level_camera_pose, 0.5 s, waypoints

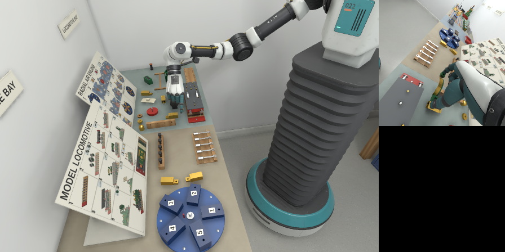R -84 595 804, 0 100 -2, 6 -2 -100, 59, tips 15 -4 124, 15 95 126, 7 45 63, -10 42 56, -22 42 51. Base. Camera 1553, -5 67 74, 100 8 0
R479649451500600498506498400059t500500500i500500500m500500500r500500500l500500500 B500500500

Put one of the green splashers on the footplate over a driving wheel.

R479649451500600498506498400044t500519501i501481501 B432438499
